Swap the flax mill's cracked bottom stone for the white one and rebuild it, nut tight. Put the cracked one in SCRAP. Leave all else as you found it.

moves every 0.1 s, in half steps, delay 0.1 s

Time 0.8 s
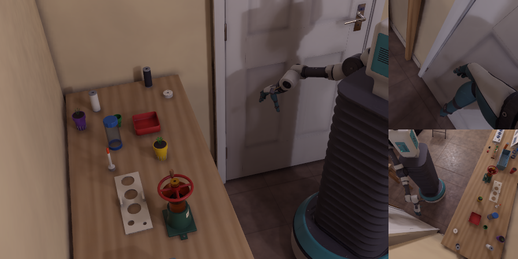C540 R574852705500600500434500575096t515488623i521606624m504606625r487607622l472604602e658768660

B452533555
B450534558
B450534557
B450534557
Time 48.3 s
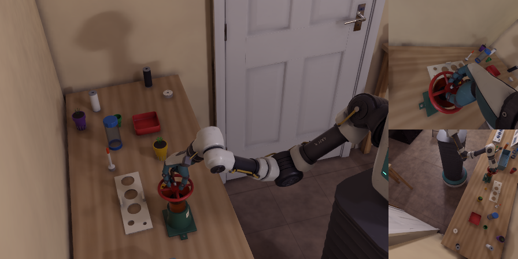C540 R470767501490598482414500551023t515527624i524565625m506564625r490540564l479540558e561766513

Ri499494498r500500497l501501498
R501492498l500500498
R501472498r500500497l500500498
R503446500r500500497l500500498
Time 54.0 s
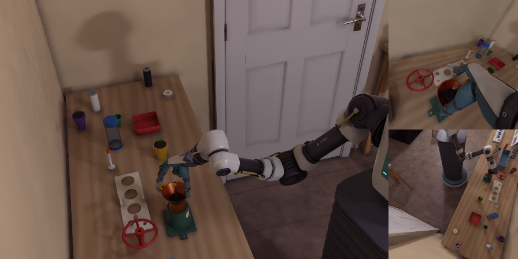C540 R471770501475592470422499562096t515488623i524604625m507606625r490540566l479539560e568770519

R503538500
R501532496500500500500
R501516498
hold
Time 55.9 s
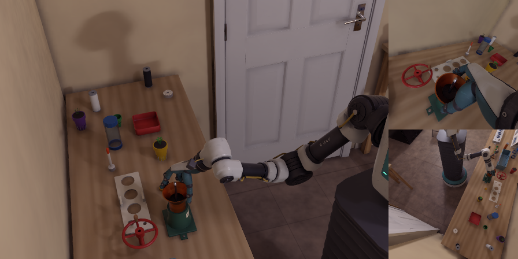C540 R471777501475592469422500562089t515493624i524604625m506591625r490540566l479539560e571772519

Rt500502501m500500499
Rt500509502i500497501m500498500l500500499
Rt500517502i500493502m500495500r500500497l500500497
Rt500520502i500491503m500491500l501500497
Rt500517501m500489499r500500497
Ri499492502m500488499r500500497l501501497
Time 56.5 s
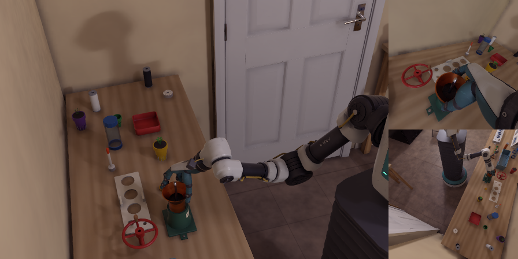C540 R471777501475592469422500562084t515498625i524602626m506592625r490540564l479539557e571772519

R503484500
R503462500i499494502m500490499r500500497
R501434498r500500497l500500498
R504414498
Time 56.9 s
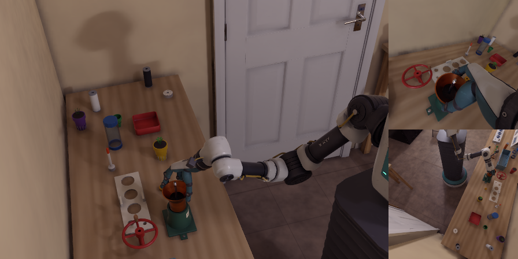C540 R471773501475592469422500562083t515498625i524600626m506591626r490540560l479540554e568770519

R504406498r500501497l500500498
R503404500
R503406500
R503408500r499501499l500501499
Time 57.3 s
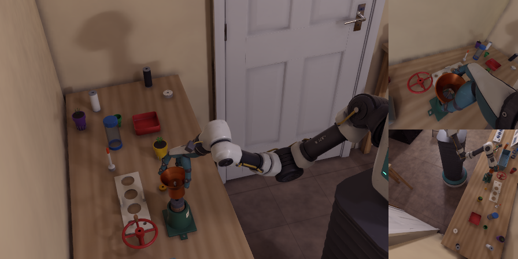C540 R471755501475592469422500562083t515498625i524601626m506591626r491541557l479540552e559763517

R507424518500504500500
R515452554500510500500
R522490584500518500500t501516501r500502499l500501499
R524520598500524500500
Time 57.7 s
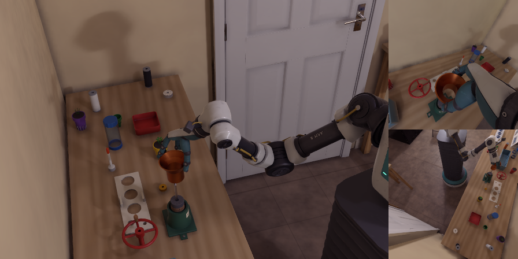C540 R472743508474592471425500566083t515498625i524601626m506591626r490541557l479541551e557758527

R523544590500528500500
R521560578500532500500
R519572567500534500500
R516582559500534500500
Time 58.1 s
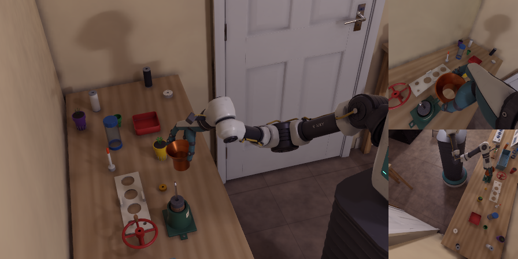C540 R476753526468592476440500580083t515499625i524601626m506591625r490543556l478542551e568757547

R513590550500532500500
R511596538500532500500
R510600527500530500500
R507602518500526500500
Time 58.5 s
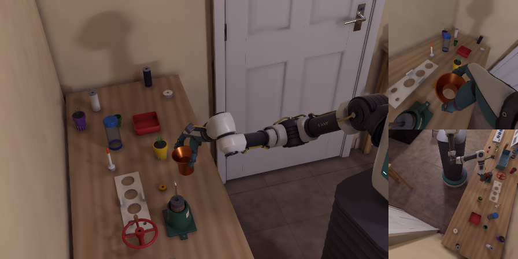C540 R478773536464592484460500592083t515499625i524601626m506591625r490543556l478542551e576763547

R506592509501520498500
R503574502501514498500
R503552500
R503538500
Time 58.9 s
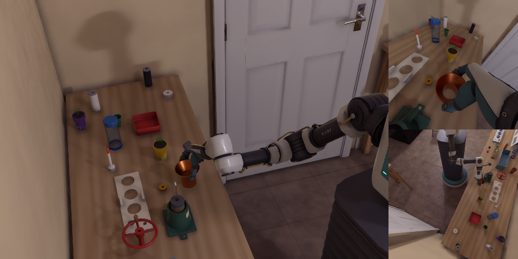C540 R478791539463592489472500596083t515499625i524601626m506591625r490543556l478542551e579769540

R503524500
hold
R501500498500502500500
R501500498
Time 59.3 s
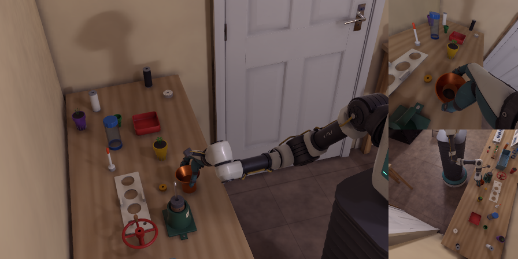C540 R479796539463592489472500596083t515499625i524601626m506591625r490543556l478542551e580770539

hold
R501496498
hold
hold
hold
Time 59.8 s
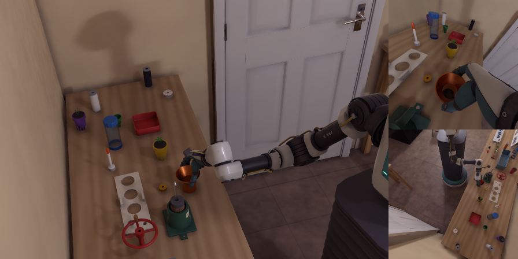C540 R479796539463592489473500596083t515499625i524601626m506591625r490543556l478542551e580770538

R501496498
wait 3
Rt500514501
Rt500507501i500497501m500495500
Rt500499500i500501500m500501500
Rt500498500i500502499m500503500
Rt500496500m500504500
Rt501491499i500502500m500515500r500499502l500499502
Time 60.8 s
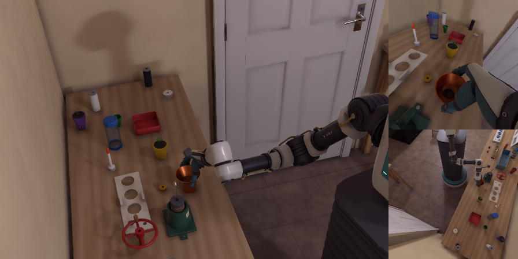C540 R479795539463592489473500596088t514494624i524601626m506594626r490543556l478542551e580770539

Rt501492498i500504498m500513499r500499504l500499503
Rt501493498i500505498m500509499r500497505l501498506
Rt500499500r500499506l500500504
Rl500500502
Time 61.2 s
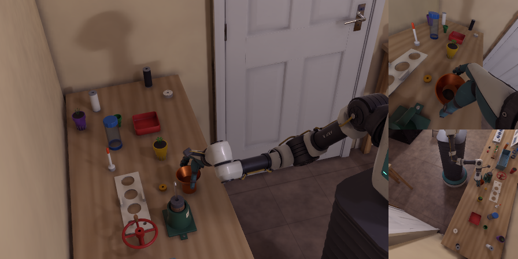C540 R479796539463592489473500596096t515486622i524605624m506606625r490541560l478540555e580770539

Rr500501504l500500502
R501490498r500500502
R501480498t500501500r500500502
R501468498r500499501l500500502
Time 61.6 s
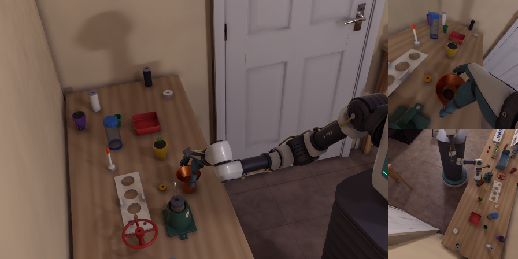C540 R479795539463592489473500596096t515487623i524606624m506607625r490541565l478540558e580770539

R501458498
R501450498
R501442498l501499501
R501448498
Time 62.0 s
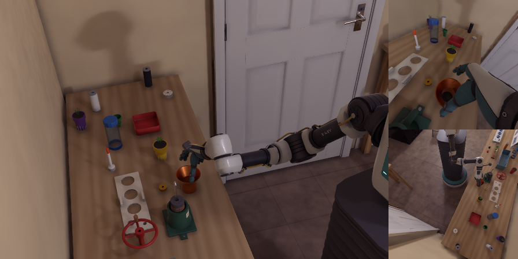C540 R479787539463592489473500596096t515488623i524606624m506607625r490540566l478540559e578768540

R501458498
R501472498
R501484498
hold
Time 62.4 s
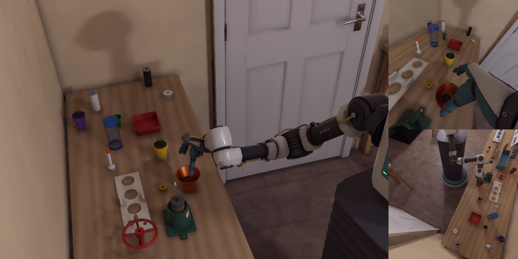C540 R479779539463592489473500596096t515488623i524606624m506607625r490540566l479539560e575765542

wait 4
R501498498
hold
hold
hold
Rm500499500
Ri498500500m499485500
Ri495500500m498453485
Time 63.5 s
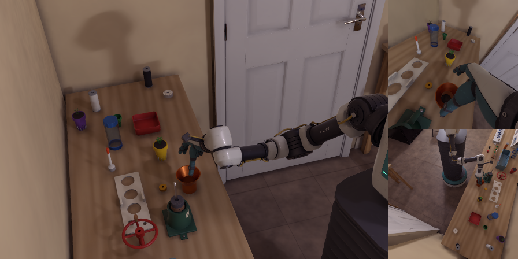C540 R478779539463592489473500596096t515488623i523606624m506603625r490540566l479539560e575765542

Ri493500500m499444465
Ri494500500m501457453
Rm502481464
hold
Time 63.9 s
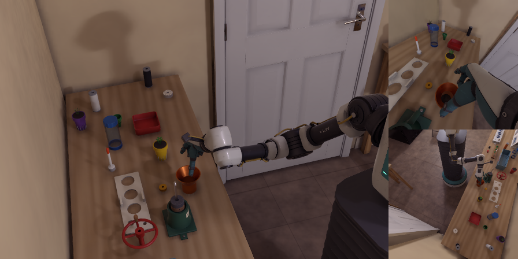C540 R478779539463592489473500596073t515488623i516606624m506545580r490540566l479539560e575765542

Rm500499494
Rm500500498
R502484491499496502500t500515502i500489502
R501462478499490502500i500489502
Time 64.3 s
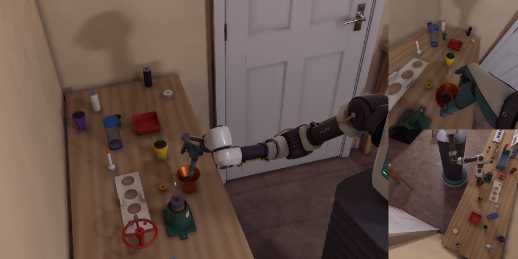C540 R478779538463592489472501596068t515491623i516603625m506544574r490540566l479539560e575765542

R500446457502480501500t500514501i500488501
R499444432502470501500t500508500
R497456410500462500500t500508500
R496470402500460500500t500505500i500494499
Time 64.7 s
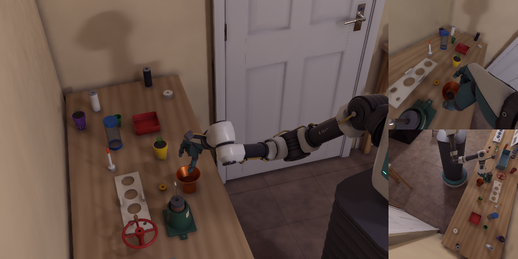C540 R478769526465592482454500589046t515507625i516590626m506544574r490540566l479539560e572766537

R495490401500462500500i499500500
R491508398502466501500t500507499i500494500m500500498r500500499l500500498
R487530415500474500500t500501500i500497500m500499500r500500501l500501500
R482550444i500498500r500500501l500501500
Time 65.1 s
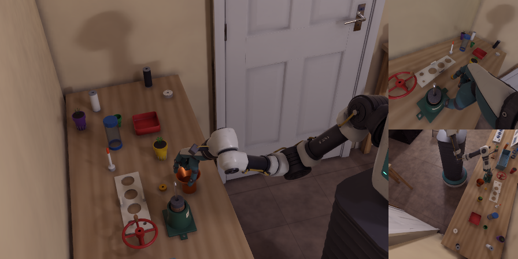C540 R476771506470592475434500576037t515513624i515585626m506544573r490540565l479539559e571772519

R480558473t500499500m500500501l500500501
R482558484t500507499i500494499m500500499r500500499l500500499
R485550486t500499500i500497500m500501500r500501500l500499500
R490538487t500504500i500495500r500500499
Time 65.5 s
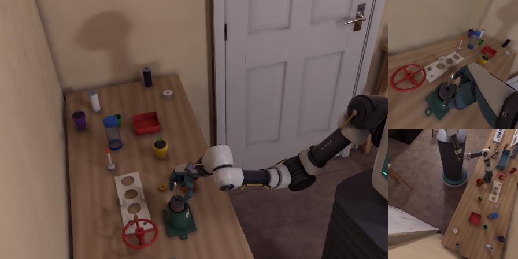C540 R472783502471592474433500575033t515515624i515581625m506543574r490540566l479539559e573774513

R494522491500500503500t500496500i500502500r500500501
R499508494
hold
R503496500
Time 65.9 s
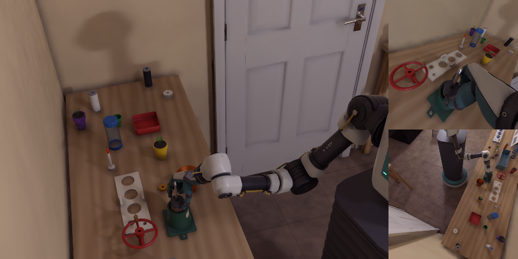C540 R471786501470592474433499575038t515511624i515583625m506544574r490540567l479539560e574775512

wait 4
R503494500
hold
hold
hold
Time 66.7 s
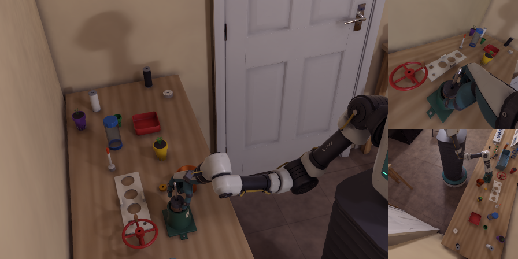C540 R471786501470592474433499575038t515511624i515583625m506544574r490540567l479539560e574775512

R503498500t500506500i500495500
R504498501
Ri500495500
Rt500504500i500495500
Rt500503500i500495500
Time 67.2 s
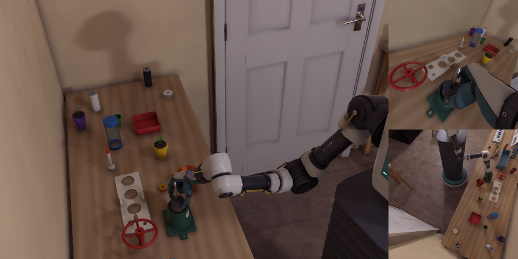C540 R471786501470592474433499575028t515517624i515577625m506544574r490540567l479539560e574775513

Rt500503500i500495500
Rt500501500i500498500r500500499
Rt500507499i500493499m500500498r500500498l500501499
Rt501512498i501488498m500500497r500500497l501500497
Rt501514497i501486497m500500497r500500497l501501497
Rt501515497i502485497m500500497r500500497
Rm500500497r500500497l501500497
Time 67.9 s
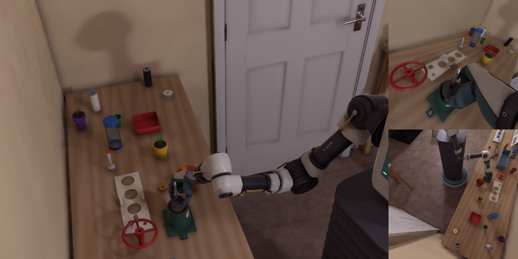C540 R471786501470592474433499575025t515519624i515574625m506544571r490540563l479540557e574775513

Rm500500497r500500497l500500498
R503486500i501485497m500500497r500500497l500500498
R503466500m500500497r500500497l500500498
R503444500
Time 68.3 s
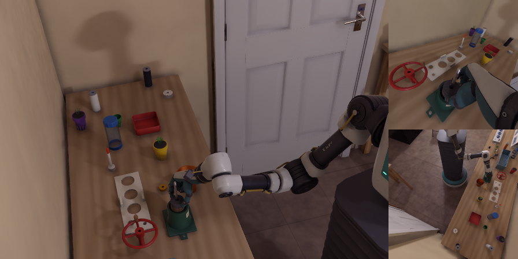C540 R471785501470592474433499575025t515519624i515574625m506544568r491540560l479540554e574775513

R503426500m500500497r499501498l500501498
R503420500
R503418500
R503420500m500501498r500501499l500501499
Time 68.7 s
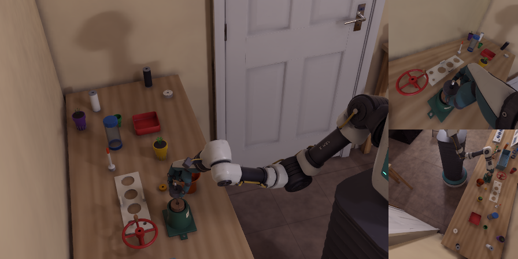C540 R471770501470592474433499575025t515519624i515574625m506544564r490541558l479541552e567771512

R503418500
R520432503
R552458511r500501499
R574502518500502500500
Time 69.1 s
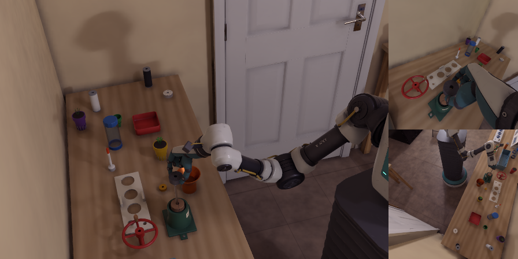C540 R473757502470592474433499575026t515519624i515574625m506545563r490541557l478541551e562767511

R580544520498504499500
R574578518
R566594515501502498500
R554600511501502498500
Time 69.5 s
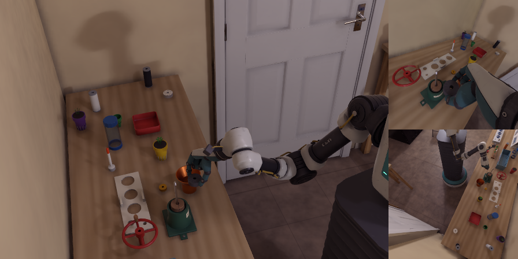C540 R490771506470592475435500576026t515519624i515574625m506545563r490542556l478541551e580776524

R545604506500504500500
R535610506498504499500
R525610504500504500500
R516602502
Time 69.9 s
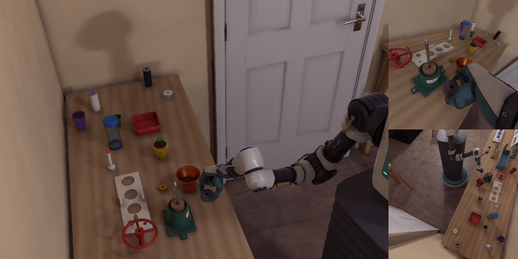C540 R497793508470592475437500578026t515519624i515574625m506545563r490542556l478541551e597781527

R510584500
R504560498
R501546498
R501528498
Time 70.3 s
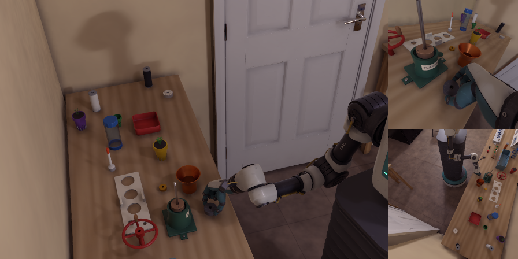C540 R498808508470592475437500578026t515519624i515574625m506545563r490542556l478541551e603783525

R501512498
hold
hold
Rt500511498i502489498r500501499
Rt500504500i501496500r500501500
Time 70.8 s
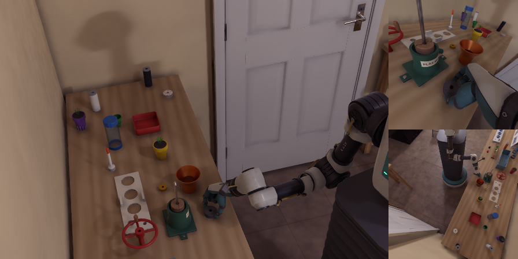C540 R498810508469592476437500578026t515519624i515574625m506545563r490542556l478541551e604783525

Rt500499500i500501500r500499500
Rt500497500i499503500r500499500
Rt500495500i499505500
Rt500493500i500507500m500499505r500500503l500499501
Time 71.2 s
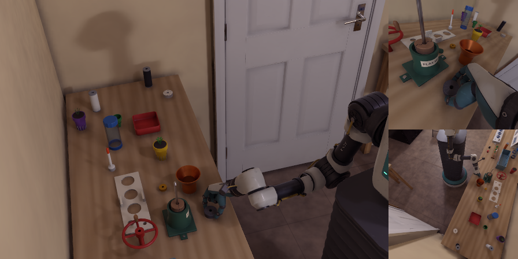C540 R498810508469592475438500578029t515517624i515576625m506545563r490542556l478541551e604783525

Rt500495500i500505500m500499506r500499504l500498505
Rm500500506r500499507l500499504
R501492498m500500506l500499503
R501474498m500500505r500500504l500500502
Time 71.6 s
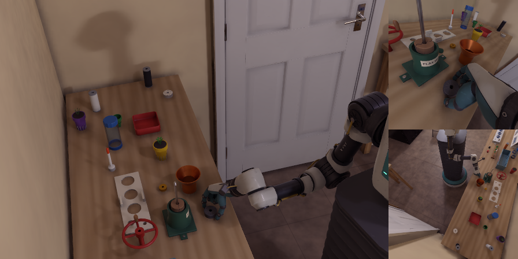C540 R498810508469592475437500578037t515511624i515582625m506544569r490540562l478540555e604783525

R500450500m500499504
R496426499499500502500r500500502l501500502
R491410498499498502500m500500501r500500502
R480404497498496503500m500500501l500500502
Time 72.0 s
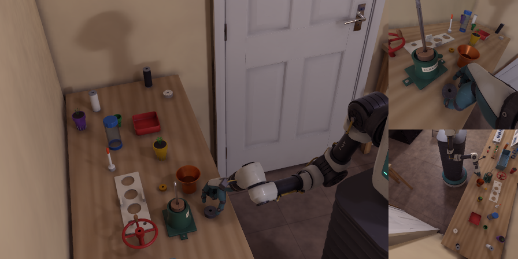C540 R498799508469592475437500578037t515511624i515582625m506543574r490540565l478539557e599781527

R467404498496496505500l500500502
R450410497496496505500
R438420496496496505500
R424442491496496505500
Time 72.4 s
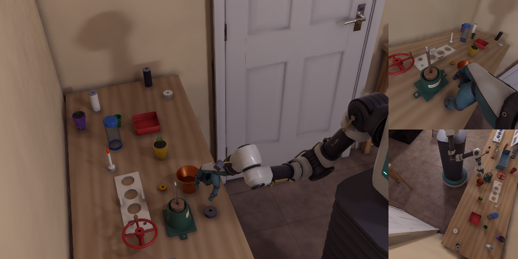C540 R491783508467590472436500576037t515511624i515582625m506543574r490540566l478539559e589778530

R422468487498496503500
R439508482
R461542478499500502500
R477558478
